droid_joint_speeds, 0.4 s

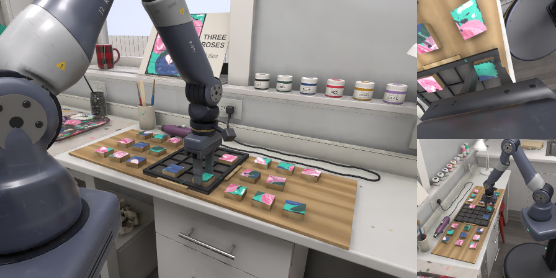R joints 41 45 103 0 31 79, 357 -256 41, 1 0 -100, -87 50 -1, 44. Torso joints 491. Base. Camera -275 -266 381, 94 0 -35, 0 -100 1

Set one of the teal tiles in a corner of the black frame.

[0.00, 0.01, 0.00, 0.00, -0.01, 0.00, 0.47, 0.000, 0.000, 0.000, 0.000]
